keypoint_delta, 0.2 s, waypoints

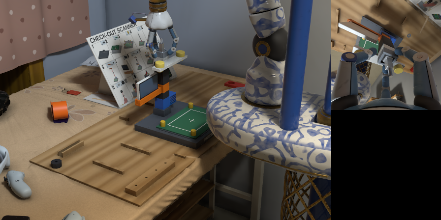R -21 554 1693, 3 100 8, 59 -9 80, 48, tips 0 -32 146, 28 15 146, -28 16 146. Base. Camera 829, 0 42 91, 100 1 0

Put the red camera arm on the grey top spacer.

R500481500502500504497501496t500500500i500500500m500500500 B500500500
